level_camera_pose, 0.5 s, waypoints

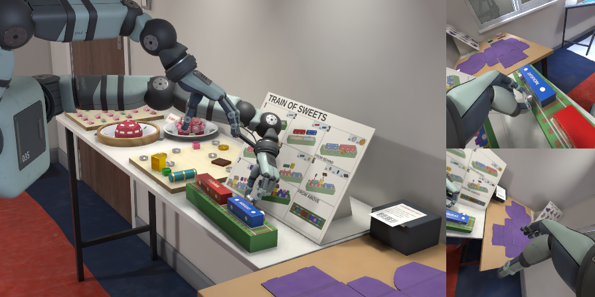R -24 357 1163, 0 100 0, 99 0 -13, 81, tips 13 -10 103, 18 89 104, 3 90 105, -11 90 102. L 75 608 1394, -47 85 -24, -47 -1 88, 13, tips 12 -22 105, 13 -58 105, 6 -36 57, -8 -35 50. Base. Camera 685, 0 33 95, 100 -1 0
R494589541500600500599500487081t500500500i500500500m500500500r500500500 L519652598453585476453499588013t500500500i500500500m500500500r500500500 B500500500

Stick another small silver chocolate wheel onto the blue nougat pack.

L517653598454585475452500588000t500495499i501506499
